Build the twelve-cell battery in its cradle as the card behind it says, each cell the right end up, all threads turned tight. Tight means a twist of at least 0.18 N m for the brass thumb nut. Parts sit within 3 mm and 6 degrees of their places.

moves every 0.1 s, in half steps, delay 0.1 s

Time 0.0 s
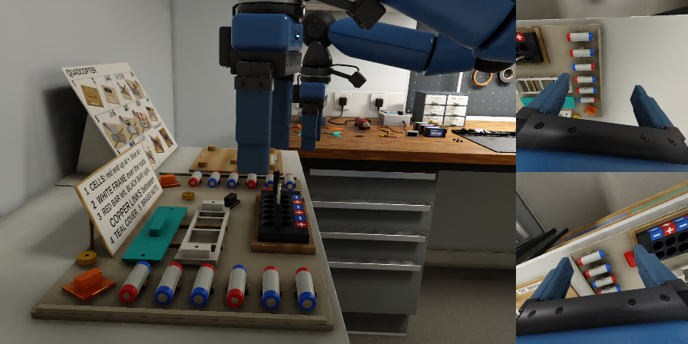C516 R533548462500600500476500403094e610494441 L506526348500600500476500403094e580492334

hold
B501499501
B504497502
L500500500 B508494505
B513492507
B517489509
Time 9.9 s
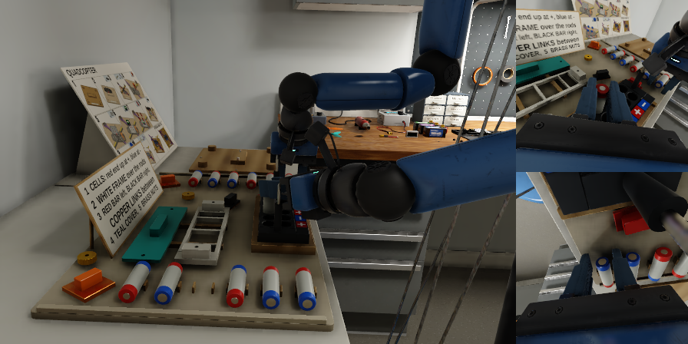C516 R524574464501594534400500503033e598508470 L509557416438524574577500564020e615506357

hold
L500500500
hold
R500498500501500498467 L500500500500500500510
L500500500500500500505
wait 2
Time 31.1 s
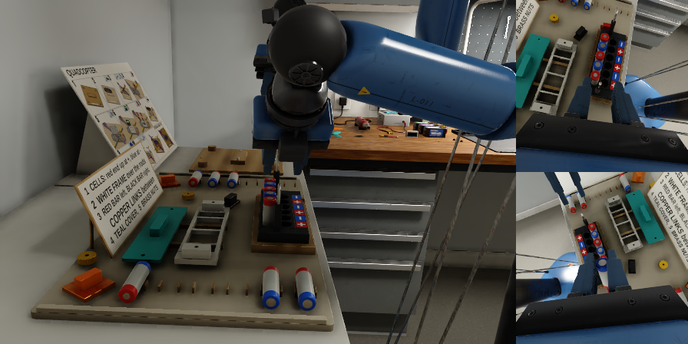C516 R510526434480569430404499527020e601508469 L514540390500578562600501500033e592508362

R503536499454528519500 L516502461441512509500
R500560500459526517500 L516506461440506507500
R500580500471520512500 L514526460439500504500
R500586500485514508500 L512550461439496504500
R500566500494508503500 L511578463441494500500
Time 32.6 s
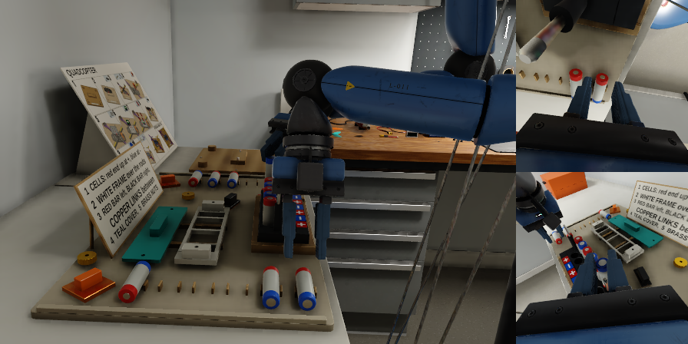C516 R510548434453534419414500550020e614507466 L521567372498594465600500497033e595508361

R500510500498498499500 L500514500
R500518500 L500522500
R500524500 L500528500501500498500
R500526500 L500524500
R500526500 L500516500
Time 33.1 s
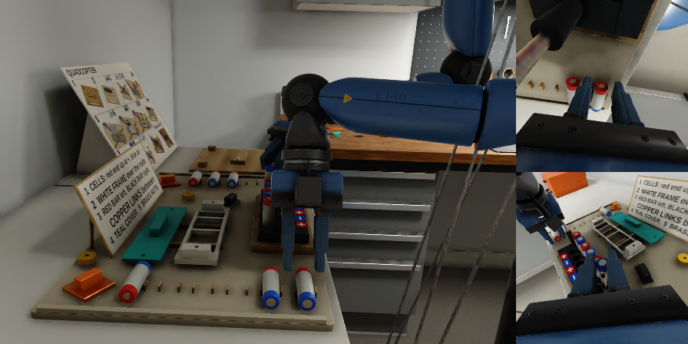C516 R510552434453533418413500550020e612507467 L521572372499594466600500497033e595508361

R500520500
R502512501
hold
L501500498
hold
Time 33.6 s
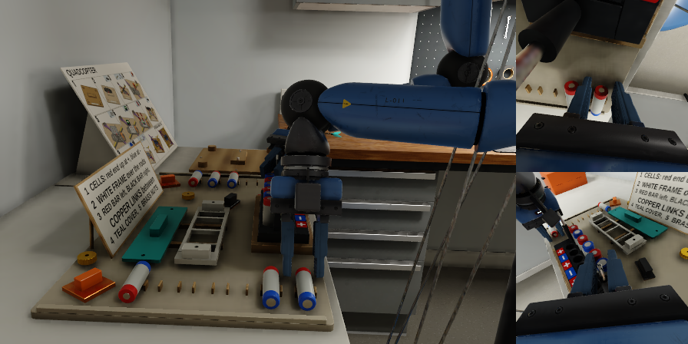C516 R510556434453533418413500550020e611507467 L521574372499594466600500497033e595508362

hold
R500500500500500500510 L500498500500500500467
R500500500500500500505
hold
L500500500
hold
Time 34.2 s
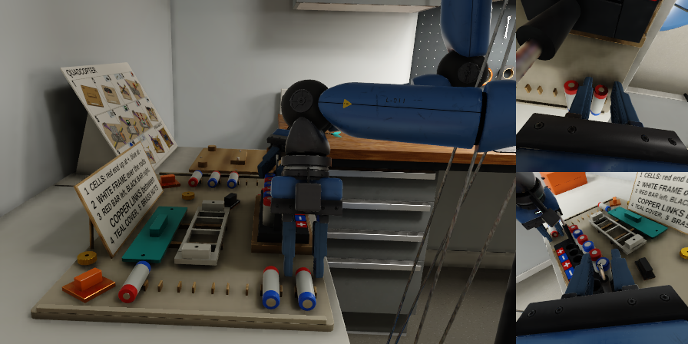C516 R510556434453534418413500550030e611507467 L521573371499594466600500497020e595508362

hold
R500498500 L500498500
R500488500 L500486504506500501500
R500472500503498499500 L499470511514502503500
R498448504508494498500 L498442521527504505500
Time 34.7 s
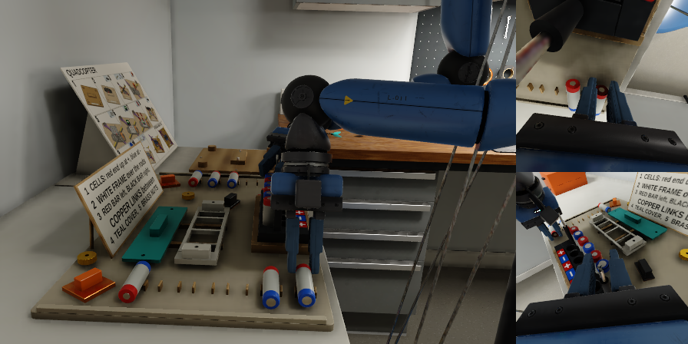C516 R510553434454534418413500549025e612507467 L520570373498596471600501496020e596508361

R494430511514488496500 L497414530539506507500
R488434519525480491500 L496392541551504511500
R484450526536474487508 L496382550557502512500
R477472535542470484500 L493380555559498513500
R473492542548470482500 L491388556559494513500
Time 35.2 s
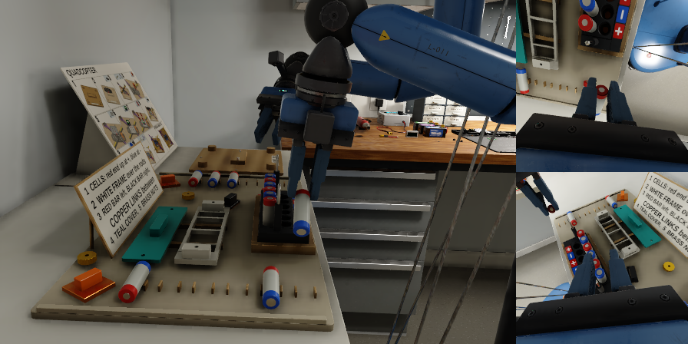C516 R507539440474559424405498531027e600508469 L520541384487597518599514497020e602508360

R472500544553472485500 L491410556559488513500
R473500542555474486500 L493434555559482513500
R476498541556478489500 L495462556559478513500
R476500541557482494500 L495484556557474512500
R476512541559486495500 L495496556553468510500
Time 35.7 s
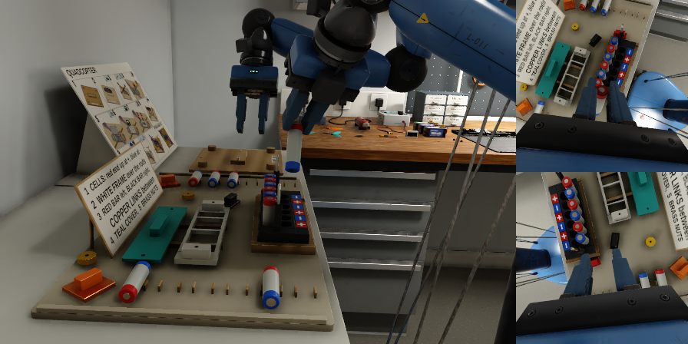C516 R499539452496592462400499508033e578506471 L517526400468572562595521524020e613506361

R475528543560490493500 L495500556550464508500
R475558543562494494500 L494502554549462506500
R476582541561496496500 L494506549546460504500
R479592536556498498500 L496518538538462502500
R482590529549500501500 L497534528530470500500
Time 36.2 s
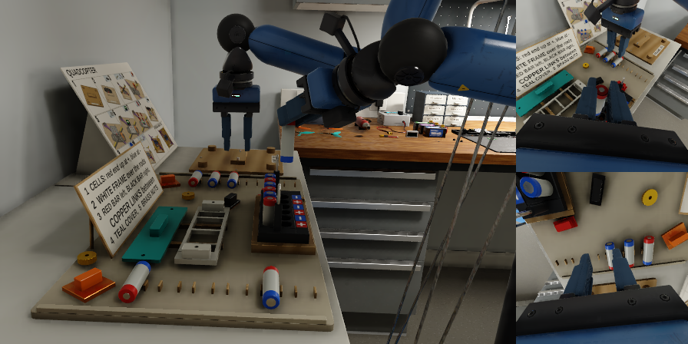C516 R493554462503599512400502502033e571504466 L516526413444543571580509559020e626502356

R488568519534502504500 L500562518519480499500
R494544511520502504500 L502584508509488500500
R497522505 L501582503
R501506503 L500568500
L500542500
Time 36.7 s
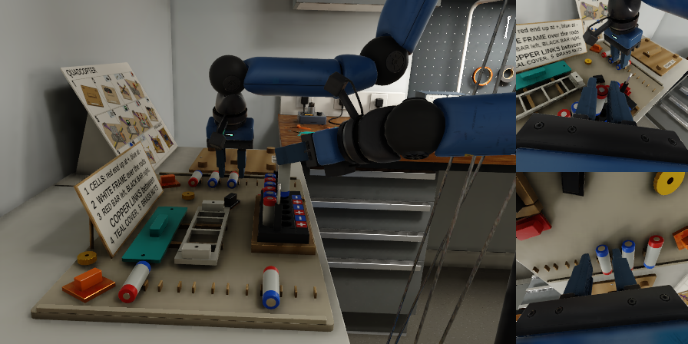C516 R491567465501594534400500504033e567503463 L515544416434534567571501570020e627501350

R502500501500500500500 L502520501
hold
hold
hold
hold
R498506499 L501504498501500498500
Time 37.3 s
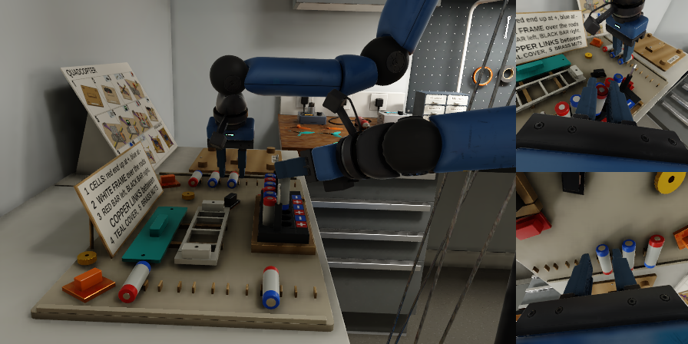C516 R491567466501594534400500504033e568503463 L516548416434534567572501570020e625502350

R497514496500498500500 L502508496
R499522497 L501516498
R500528500 L501524498
R500524500 L501526498
R500516500 L501526498
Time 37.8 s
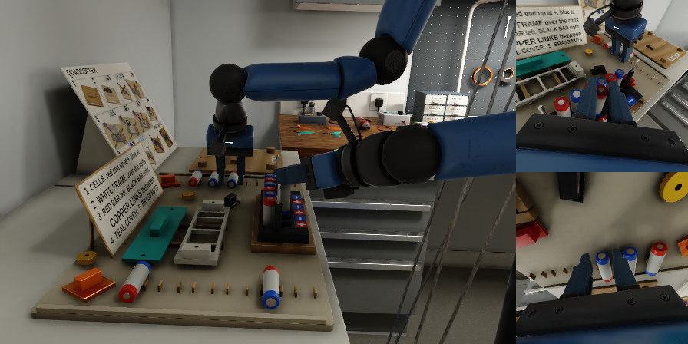C516 R491571465501594534400500503033e567503463 L516552416434535567572500570020e624502351

R500508500 L500520500500500500500
L500512500
hold
hold
hold
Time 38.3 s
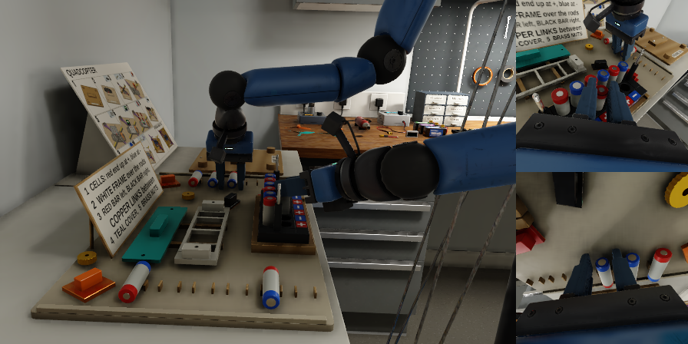C516 R490574465501594534400500503033e566503463 L516556416434534567572500570020e623503352

R500500500500500500467 L500500500500500500510
L500500500500500500505
hold
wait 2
L500500500
hold
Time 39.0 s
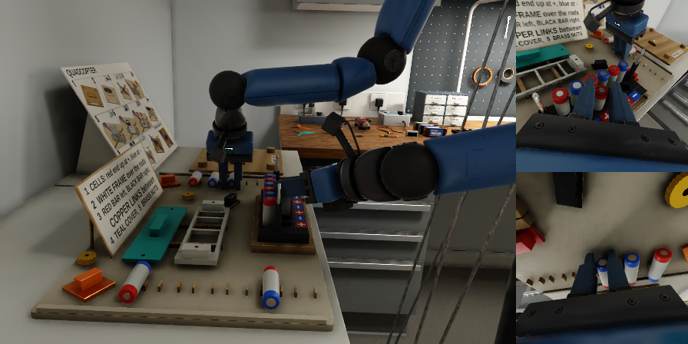C516 R490574465501594534400500503020e566503463 L516557415434534567572500570025e623503352

hold
R502492496496500500500 L500494500
R504478493489498503500 L500482500
R510456485481498506500 L502464501496506500500
R518428475468496510500 L502448501490514502500
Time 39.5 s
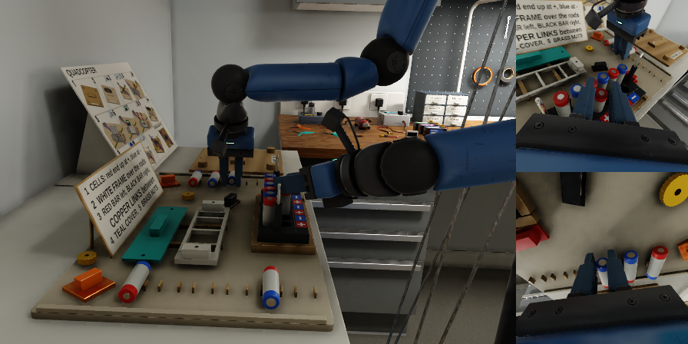C516 R491569463498596526400498502020e570504464 L516552416436535568573501568025e624503352

R523402465455496512500 L500448500482522504500
R529384454447500515500 L496464498470530505500
R530382448443504517500 L485484490461536502508
R531392446442506519500 L470500475455538499500
R532414444441510518500 L453510461453536495500
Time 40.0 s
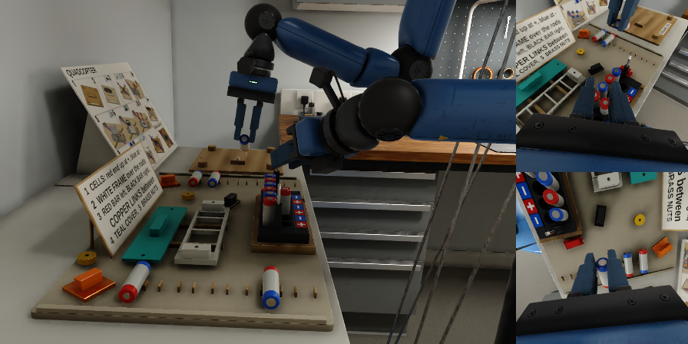C516 R498542452484597483401485506020e582507468 L514545414453552571587517546025e621504356

R531442442441516517500 L437514448450534492500
R532468440443520517500 L426516438447530490500
R534486441444522516500 L419518430443526488500
R535496442445526514500 L417518426442520485500
R533500443446532512500 L416518428443514483500
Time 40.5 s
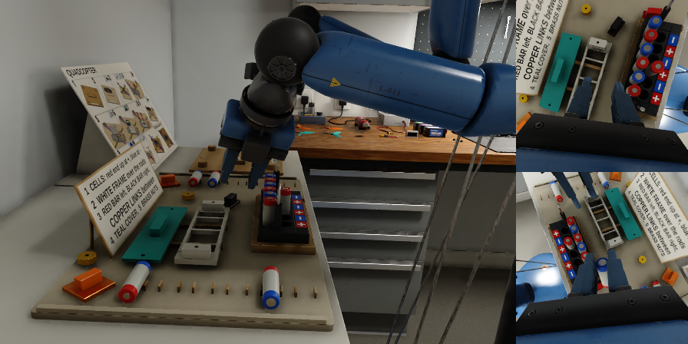C516 R507530436463572441408479533020e604508470 L494549397477585546597522508033e591508362

R531500446449536511500 L415522430441510483500
R529500450451536508500 L417528431439506483500
R526502459457534504500 L425538437442502485500
R520504470468528501500 L439554449450498487500
R513510480479520500500 L452562463458496489500
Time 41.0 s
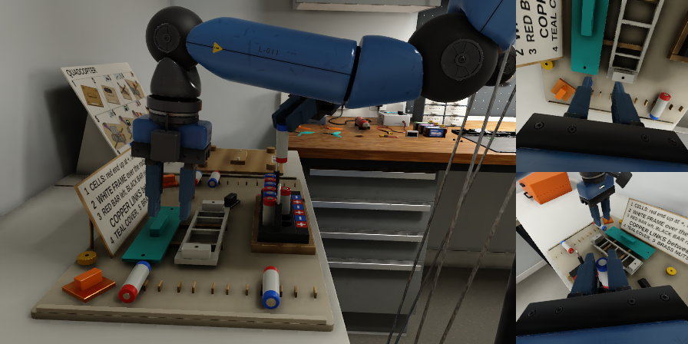C516 R515530423436538433427496568020e631502476 L471559377495600492600504495033e552498369

R508526489488510501500 L466554475470496493500
R506546494493504501500 L481538485481498497500
R502564496 L494520494
R501568498 L500506500497500501500
R502552501
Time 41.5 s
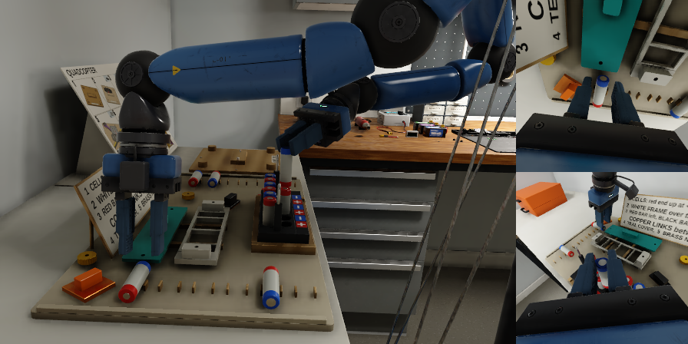C516 R516542421433534434430501572020e631501478 L465567373499597476600500496033e542492372

R502532501
R502514501
hold
hold
R498504499 L501504498
R497510496 L502512496
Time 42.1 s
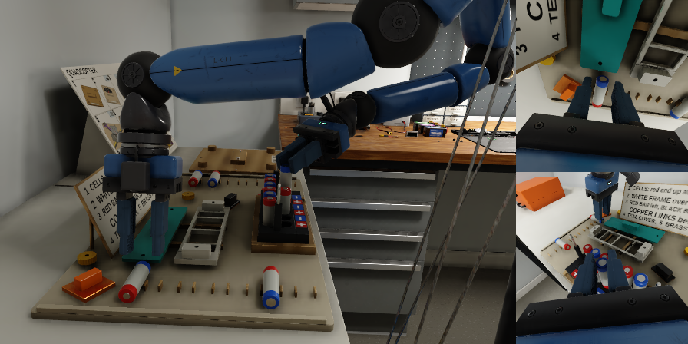C516 R516548421433534434430500572020e629502477 L465568373499597476600500496033e542491372

R499516497 L501522498
R500524500502502501500 L500528500
R499528502 L500524500
R500526500500500500500 L500516500
R500518500
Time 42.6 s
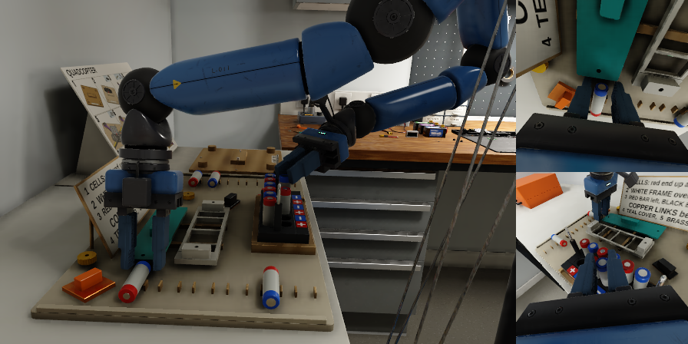C516 R516554421432534435431500572020e628503478 L466573373499597476600500497033e540490372

R500512500
hold
hold
hold
R500502500500500500510 L500500500500500500467
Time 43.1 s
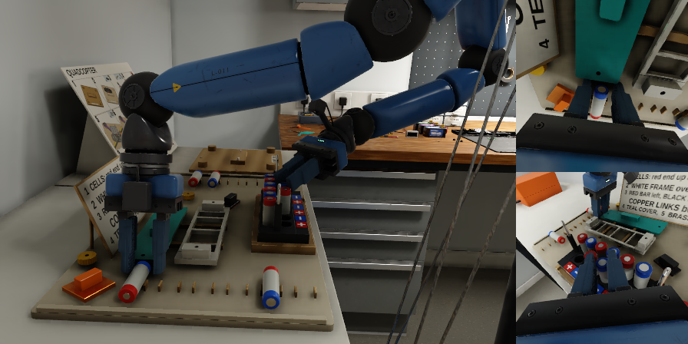C516 R516556421432534435431500572020e626503477 L466574373499597476600500497033e540490372

R500502500500500500505
hold
hold
hold
hold
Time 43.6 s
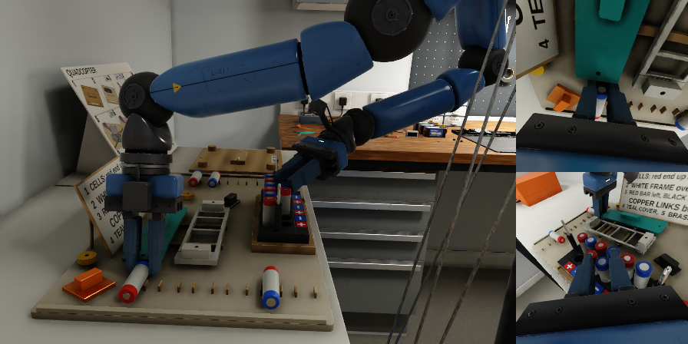C516 R516557421432534435431500572025e626503477 L466574373499597476600500497020e540490372

R500498500 L502498501502500501500
R501490498 L505484503508500502500
R503480499 L511466508513500500500
R502474501503498499500 L520442513524500501500
R502470501503496499500 L528424519532500503500
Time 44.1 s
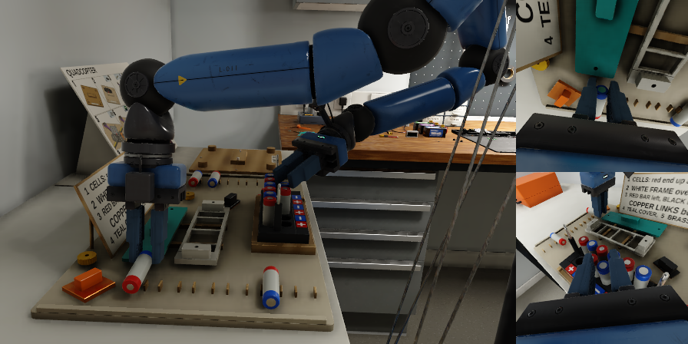C516 R516553421433535435430499572025e628503477 L468567375498599487600502497020e547495370

R501472498508490502500 L538416527539498507500
R501482498517480502500 L549412535550496508500
R496490500527472501500 L559422543558494510500
R490496506538466497500 L563442547559492513500
R482500517544462494508 L565458548559488513500
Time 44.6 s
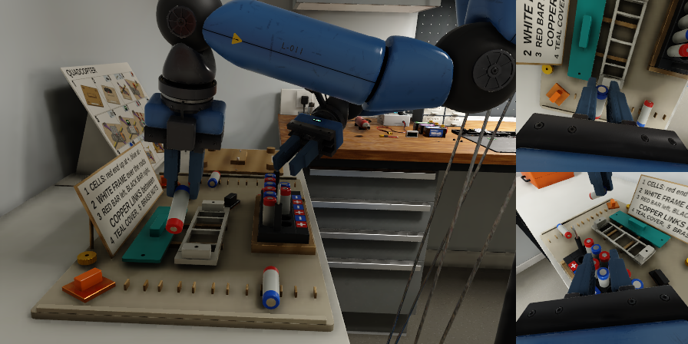C516 R516549421444545430419488557025e626504475 L480547383489595528599511503020e563503364

R469502533548462491500 L564466550559482513500
R452502547551466489500 L564468550558478515500
R437502559553472485500 L564468550557476517500
R427500570554476483500 L564468550555472516500
R424500575557480483500 L562468549553468512500
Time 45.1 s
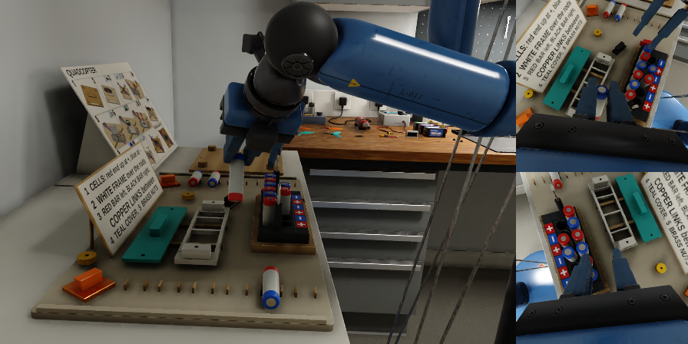C516 R501549435473583450404480518033e596508470 L500536398464562570593517533020e600508362

R421500576558484481500 L562468546552466509500
R421500576558488481500 L556470543549466510500
R422510574559492482500 L547476534542468506500
R424528571561498483500 L537486524532472503500
R431546563558500485500 L524502515521480502500
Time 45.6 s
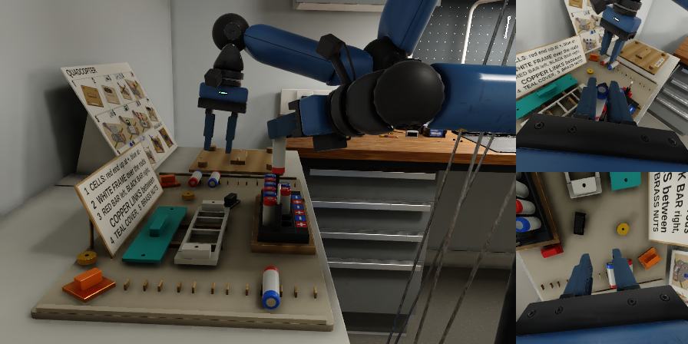C516 R482551454491599495400491502033e569504467 L513529408440530574579504561020e625503361

R445560548547502489500 L512524507511490501500
R458566537538504493500 L504542502504498500500
R471554525528502494500 L501564503
R481536515517502498500 L499578502500500500500
R492518507509500500500 L502566501
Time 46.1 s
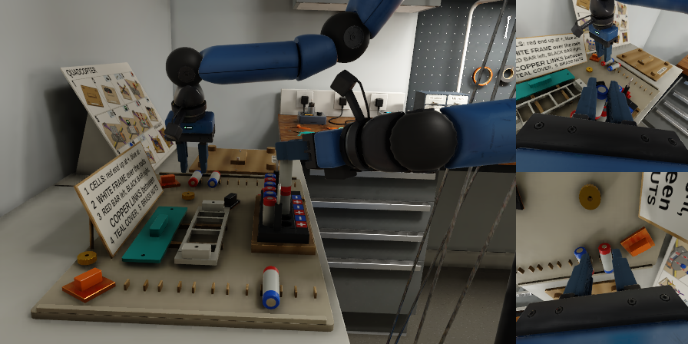C516 R469565466502595532400501503033e546492461 L515541410435524572574500567020e629501357

R500506500 L503542499
L503520499
L502506501
hold
hold
